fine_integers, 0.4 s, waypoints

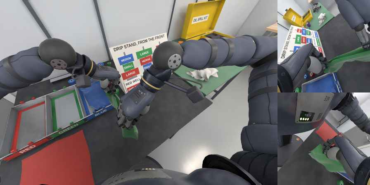R 265 -24 187, 1 1 -100, -48 88 0, 1, tips 17 62 118, 21 74 125, 4 81 125, -13 76 122, -27 78 109. L 416 56 188, 0 0 -100, -47 88 0, 0, tips 15 -33 123, 21 -41 122, 4 -44 124, -13 -47 122, -28 -49 109. Base. Head -8 50. Camera 125 -12 506, 64 -9 -77, -14 -99 0
26549,-2420,18744,-7738,30339,83,58,1657,6194,11802,2056,7368,12514,371,8135,12499,-1287,7562,12187,-2748,7814,10947,41557,5592,18777,-7678,30409,37,0,1497,-3278,12285,2054,-4059,12193,402,-4357,12383,-1266,-4656,12196,-2808,-4859,10875,0,0,0,-1385,8727

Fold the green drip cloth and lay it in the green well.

26667,-2354,18681,-7753,30395,-6,0,1688,6529,11626,2066,6505,12346,438,8202,12461,-1223,7688,12117,-2732,7974,10952,41664,5716,18730,-7810,30425,37,0,1706,-4691,11818,1962,-3514,11945,481,-4024,12201,-1266,-4649,12196,-2798,-4855,10875,2851,294,2121,-1378,8726
